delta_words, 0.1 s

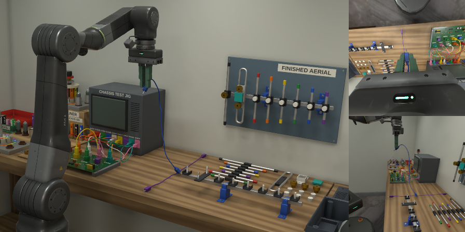R -89 269 1545, 2 100 1, -87 1 49, 12. Base. Camera 644, 1 24 97, 100 -4 0

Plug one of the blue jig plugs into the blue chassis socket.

R left 36 up 8 away 24 tipaway 1 tipright 1 close 12 B500500500
